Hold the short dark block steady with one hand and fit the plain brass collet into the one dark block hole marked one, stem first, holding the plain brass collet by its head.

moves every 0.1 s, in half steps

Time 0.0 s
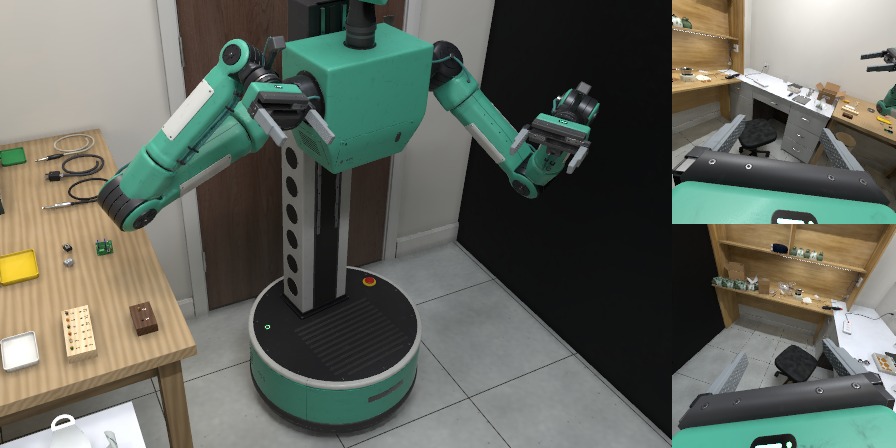C535 R497636504558534426433470433110e405686529 L613662540445516418417498556110e646728639

R500498504 L502498504
R502498495502504499500
R504500479506510498497
R507502456510520498500
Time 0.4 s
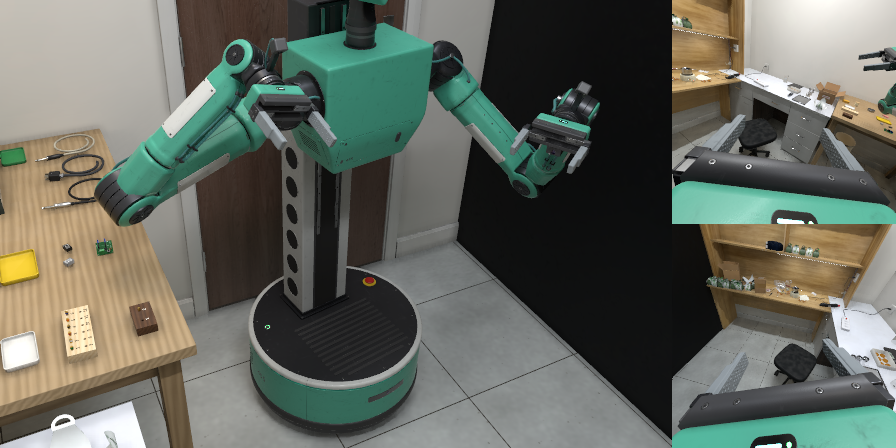C535 R498636500555536425429473435107e404683530 L613662540445516418417498555110e647728640

R509508435514528496496
R506514426516532496500
R499524426516534497500
R489532429514536498500
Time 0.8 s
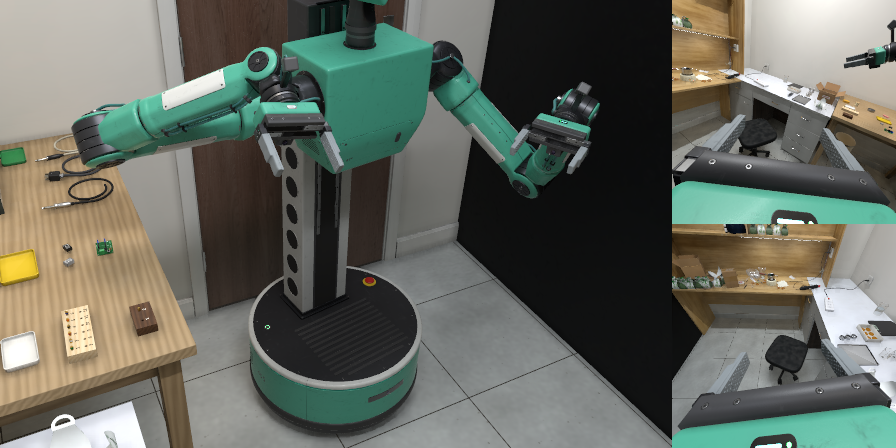C535 R498640485539544419416481449106e394656539 L613662540445516418417498555110e647728640

R483540435514534498497 L500498504
R476550438514534498500
R467556447513536501500
R459562461512536502500
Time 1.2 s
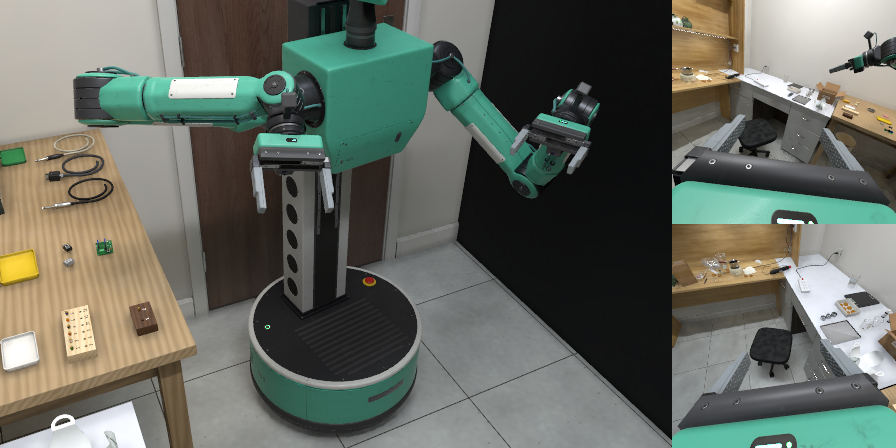C535 R492653470514554417404485475103e396637542 L613662540445516418417498555110e647728640

R455564471509534501500
R450564480509534501500
R447564488508536503496
R444564496506536504500
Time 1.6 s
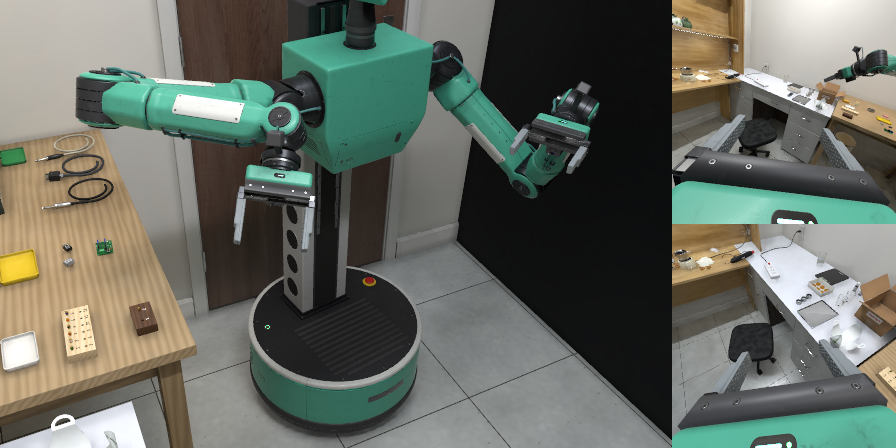C535 R481667466491559420401485500099e398635540 L613662540445516418417498555110e647728639

R441564503503536503500
R441562510503536501500
R438560513501536502500
R440558517499536503500
